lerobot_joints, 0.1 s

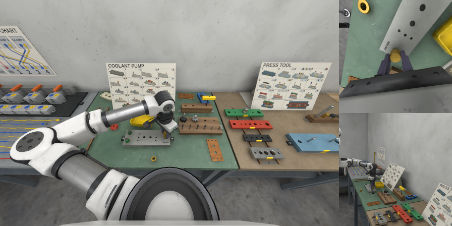R joints -73 93 87 139 86 90 161, 558 19 63, 0 0 -100, 73 68 0, 28. Torso joints 637. Base. Head 0 49. Camera 248 0 576, 66 0 -75, 0 -100 0
{"j1.pos": -73.1, "j2.pos": 92.5, "j3.pos": 87.2, "j4.pos": 138.8, "j5.pos": 86.0, "j6.pos": 89.9, "j7.pos": 161.4, "grip.pos": 26, "t1.pos": 636.7, "forward.pos": 0.0, "left.pos": 0.0, "turn_left.pos": 0.0, "pan.pos": 0.0, "tilt.pos": 48.7}

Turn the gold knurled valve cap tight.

{"j1.pos": -73.2, "j2.pos": 92.5, "j3.pos": 87.2, "j4.pos": 138.8, "j5.pos": 86.0, "j6.pos": 90.0, "j7.pos": 161.6, "grip.pos": 35, "t1.pos": 636.8, "forward.pos": -0.2, "left.pos": -0.1, "turn_left.pos": 0.0, "pan.pos": 0.0, "tilt.pos": 48.7}
